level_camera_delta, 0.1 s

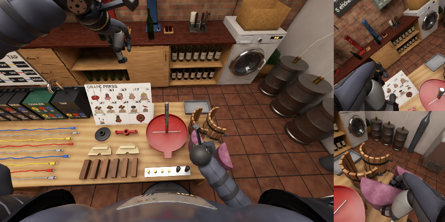R 169 647 232, -24 90 35, 96 18 20, 50, tips 16 15 125, 20 79 125, 3 81 125, -12 82 121, -27 83 109. L -136 254 409, 8 100 -1, -6 -1 -100, 29, tips 17 -16 109, 17 -74 108, 7 -44 74, -10 -40 66, -22 -40 60. Base. Head 0 55. Camera 831, 0 82 57, 100 0 0

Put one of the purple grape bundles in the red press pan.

R493460512502481501485t502536490i500477495m501487497r500496500l500501500 L491552480500504496488t501490498i500505500m500500500r499499501l500500500 B500500500
